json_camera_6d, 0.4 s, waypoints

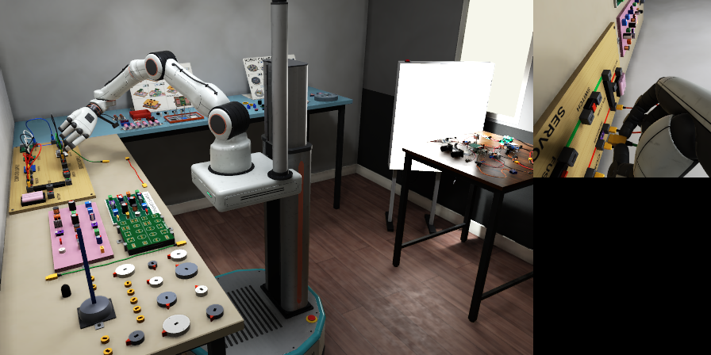R -832 -115 1763, -72 69 -3, 34 31 -89, 0, tips 24 51 153, 26 82 156, 9 64 89, -15 61 79, -31 59 72. Base. Camera 1516, -2 -92 -39
{"arm": {"position": [-0.832, -0.115, 1.763], "rotation": [0.600, 0.655, 0.460, 0.339, 0.312, -0.887], "gripper": 0.000, "thumb": [0.024, 0.051, 0.153], "index": [0.026, 0.082, 0.156], "middle": [0.009, 0.064, 0.089], "ring": [-0.015, 0.061, 0.079], "little": [-0.031, 0.059, 0.072]}, "base": [0.000, 0.000, 0.000]}

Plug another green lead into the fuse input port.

{"arm": {"position": [-0.856, -0.094, 1.796], "rotation": [0.487, 0.761, 0.428, 0.323, 0.299, -0.898], "gripper": 0.000, "thumb": [0.027, 0.067, 0.146], "index": [0.029, 0.065, 0.148], "middle": [0.009, 0.064, 0.089], "ring": [-0.015, 0.062, 0.079], "little": [-0.030, 0.059, 0.072]}, "base": [0.000, 0.000, 0.000]}
